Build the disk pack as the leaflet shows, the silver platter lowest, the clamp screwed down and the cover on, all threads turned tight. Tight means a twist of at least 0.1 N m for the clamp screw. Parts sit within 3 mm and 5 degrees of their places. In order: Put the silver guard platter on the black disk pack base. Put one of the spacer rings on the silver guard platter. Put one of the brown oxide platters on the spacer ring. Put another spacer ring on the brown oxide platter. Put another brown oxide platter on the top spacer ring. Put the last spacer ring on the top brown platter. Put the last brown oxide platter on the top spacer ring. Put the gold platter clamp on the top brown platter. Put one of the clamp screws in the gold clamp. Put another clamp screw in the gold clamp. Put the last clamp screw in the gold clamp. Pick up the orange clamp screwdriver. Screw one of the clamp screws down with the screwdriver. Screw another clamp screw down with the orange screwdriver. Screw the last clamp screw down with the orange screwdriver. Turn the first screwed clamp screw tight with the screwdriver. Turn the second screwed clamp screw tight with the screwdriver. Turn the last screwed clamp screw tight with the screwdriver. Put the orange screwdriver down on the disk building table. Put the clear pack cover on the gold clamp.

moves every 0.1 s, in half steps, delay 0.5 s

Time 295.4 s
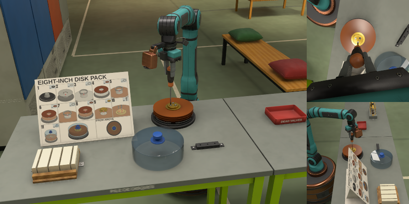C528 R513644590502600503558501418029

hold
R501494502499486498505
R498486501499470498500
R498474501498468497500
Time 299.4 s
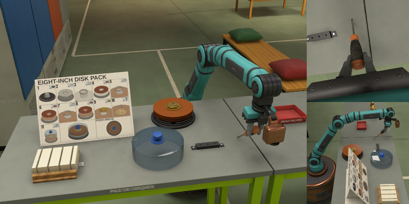C528 R592680509497598518598500518029

R501554486
R501546490
R501538493
R501526497
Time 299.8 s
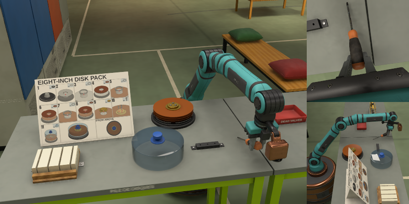C528 R594692503497598517598500518029

hold
hold
hold
R498500501500500500525
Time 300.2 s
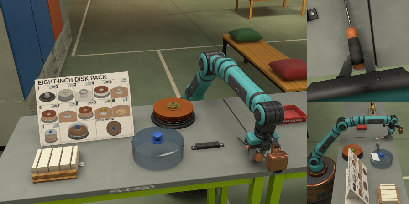C528 R594701500497598517598500518029

hold
hold
hold
R499488503
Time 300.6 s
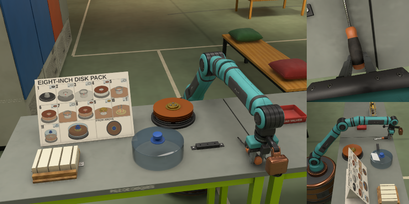C528 R594702500497598517598500518029

R499476503
R493454504497502499500
R483432507
R457420513490506499500
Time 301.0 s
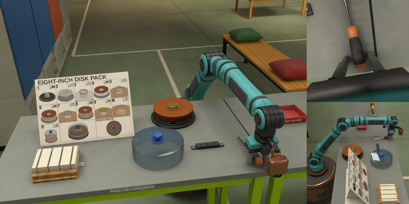C528 R594703500497598517598500518054

R423418523483510498500
R391428530474514499500
R367436537469516499500
R358448537468516500508
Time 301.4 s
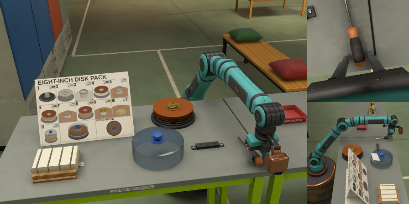C528 R593698500497599516599500517054

R353458538468518500500
R352462539467518503500
R350466540467518503500
R350466540465518504500
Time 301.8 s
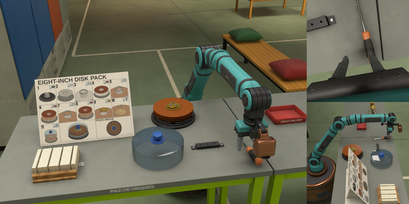C528 R576685505499600503600501509054

R350468540464518502500
R348470541464518502500
R348470541464518502500
R349474538464518505500
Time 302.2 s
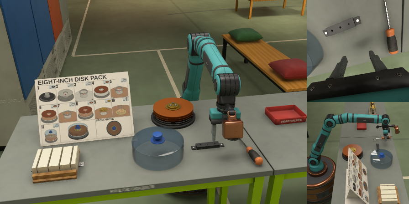C528 R555680510498599488600502500062

R350476535464518505500
R358484530465518504500
R373492524468516504500
R399500516474514503500
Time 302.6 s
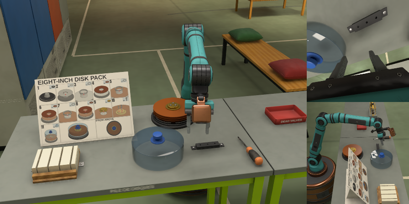C528 R528675517494594467599502488062

R426506508481510504500
R455506502488506502500
R478504501
hold
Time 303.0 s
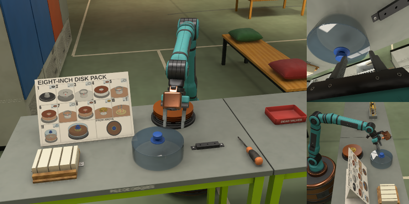C528 R508672521489587452598500479062

hold
hold
R499506494
R497516486
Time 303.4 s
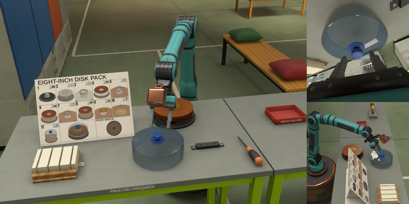C528 R498674522486582445597500475062

R495530475
R492536470
R493532472
R493526476
R496516484
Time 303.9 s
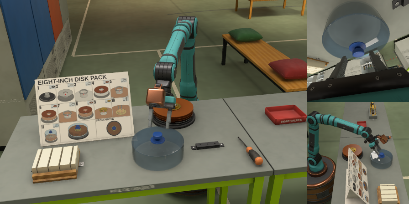C528 R498675521486582445597500475062

hold
hold
hold
R501496502500500500460
